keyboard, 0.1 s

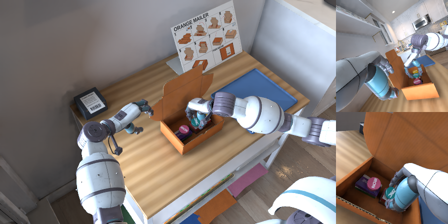R 141 1132 827, -1 100 1, -60 -1 80, 41, tips 21 22 153, 30 84 155, 6 82 155. L -84 980 712, 43 82 38, -45 56 -69, 55, tips 21 -21 153, 30 -95 155, 6 -96 154. Base. Camera 1996, 1 79 61, 100 -1 0

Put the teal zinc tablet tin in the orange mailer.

R> thumb 0 -1 0 index 0 1 0 middle 0 1 0 L> d2 r4 w8 q2 l3
